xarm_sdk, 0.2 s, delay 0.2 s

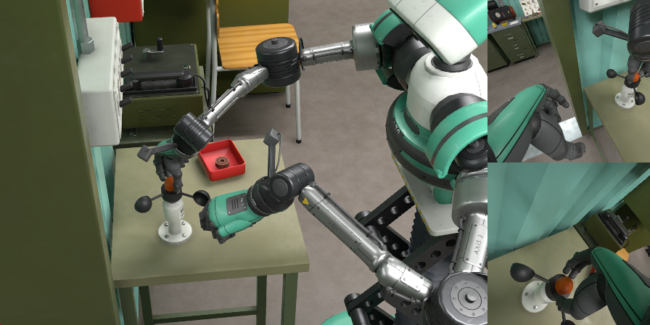R 586 -108 159, -1 0 -100, 39 -92 0, 38, tips 15 20 124, 24 73 125, 7 72 126, -9 39 61, -22 40 55. L 487 145 248, -2 -41 -91, -100 2 1, 44, tips 15 -6 124, 15 -87 126, 6 -44 74, -10 -40 66, -21 -40 59. Base. Camera 588 1137 1176, -10 -78 -62, -99 14 0
right.set_servo_cartesian([585.9, -108.0, 158.9, 179.9, 0.5, 22.9])
right.set_gripper_position(334)
right.move_thumb(14.7, 19.9, 124.0)
right.move_index(24.1, 72.9, 125.1)
right.move_middle(6.7, 72.3, 125.7)
right.move_ring(-9.3, 39.3, 61.2)
right.move_little(-21.6, 40.4, 55.3)
left.set_servo_cartesian([487.3, 144.8, 248.4, 179.3, -24.5, -91.1])
left.set_gripper_position(394)
left.move_thumb(14.9, -5.9, 124.3)
left.move_index(15.0, -87.1, 125.5)
left.move_middle(6.0, -43.8, 73.9)
left.move_ring(-9.7, -39.8, 65.8)
left.move_little(-21.2, -39.6, 59.2)
base.move(0.0, 0.0, 0.0)

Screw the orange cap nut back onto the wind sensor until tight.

right.set_servo_cartesian([586.8, -107.6, 158.2, 179.9, 0.5, 43.3])
right.set_gripper_position(331)
right.move_thumb(14.9, 19.7, 124.5)
right.move_index(24.1, 72.3, 125.1)
right.move_middle(6.7, 72.7, 125.7)
right.move_ring(-10.3, 39.5, 65.2)
right.move_little(-20.7, 39.4, 59.7)
left.set_gripper_position(398)
left.move_thumb(14.8, -6.0, 124.3)
left.move_index(15.1, -87.8, 125.5)
left.move_middle(6.1, -43.8, 74.0)
left.move_little(-20.9, -39.6, 59.4)
